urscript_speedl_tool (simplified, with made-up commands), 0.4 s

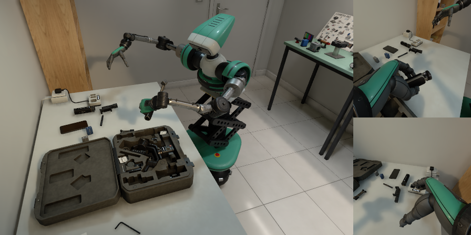R -369 645 1463, 19 80 -57, -96 1 -30, 96, tips 15 -12 123, 21 106 124, 4 106 125, -13 107 122, -28 104 102. L -122 714 1068, 14 81 57, 97 0 -24, 28, tips 17 -26 124, 23 -70 125, 6 -69 124, -10 -43 56, -22 -42 51. Base. Camera 1615, 1 58 81, 100 -2 0

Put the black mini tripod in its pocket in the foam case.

right: speedl(in_tool([0.000, 0.000, 0.000, 0.00, 0.00, 0.00]), a=5)
right: rq_move(0)
right: set_thumb([0.000, 0.000, 0.000])
right: set_index([0.000, 0.000, 0.000])
right: set_middle([0.000, 0.000, 0.000])
right: set_ring([0.000, 0.000, 0.000])
right: set_little([0.000, 0.000, 0.000])
left: speedl(in_tool([-0.052, 0.003, -0.043, 0.64, 0.23, -0.80]), a=5)
left: rq_move(220)
left: set_thumb([-0.003, 0.001, 0.000])
left: set_index([0.000, 0.000, 0.000])
left: set_middle([-0.002, 0.001, -0.003])
left: set_ring([0.000, 0.000, 0.000])
left: set_little([0.000, 0.000, 0.000])
set_base([0.000, 0.000, 0.000])
